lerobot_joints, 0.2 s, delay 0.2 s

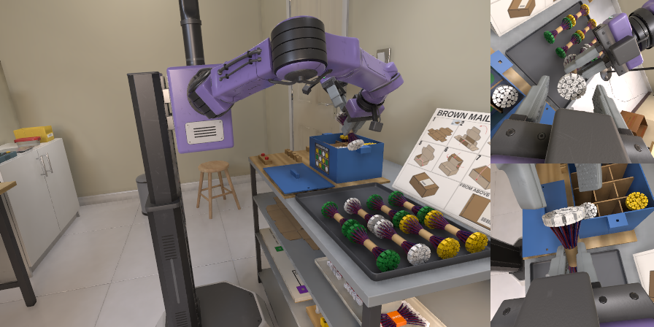R joints 127 63 46 104 -14 -67 -56, 494 -193 228, 1 70 -71, 100 -1 0, 17. L joints 106 18 81 86 -36 -56 26, 504 -133 292, -1 -70 -71, -72 -49 49, 68. Torso joints 758. Base. Camera -6 -997 407, 18 94 -29, 97 -21 -7
{"right_j1.pos": 126.8, "right_j2.pos": 62.9, "right_j3.pos": 46.2, "right_j4.pos": 104.0, "right_j5.pos": -14.5, "right_j6.pos": -66.6, "right_j7.pos": -56.2, "right_grip.pos": 18, "left_j1.pos": 106.2, "left_j2.pos": 18.0, "left_j3.pos": 80.9, "left_j4.pos": 85.9, "left_j5.pos": -36.5, "left_j6.pos": -55.8, "left_j7.pos": 25.7, "left_grip.pos": 72, "t1.pos": 757.5, "forward.pos": 0.0, "left.pos": 0.0, "turn_left.pos": 0.0}

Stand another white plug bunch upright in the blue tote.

{"right_j1.pos": 126.7, "right_j2.pos": 62.9, "right_j3.pos": 46.2, "right_j4.pos": 103.9, "right_j5.pos": -14.3, "right_j6.pos": -66.5, "right_j7.pos": -56.1, "right_grip.pos": 8, "left_j1.pos": 104.8, "left_j2.pos": 15.4, "left_j3.pos": 80.1, "left_j4.pos": 84.2, "left_j5.pos": -37.5, "left_j6.pos": -53.5, "left_j7.pos": 24.7, "left_grip.pos": 72, "t1.pos": 757.6, "forward.pos": 0.0, "left.pos": 0.0, "turn_left.pos": 0.0}
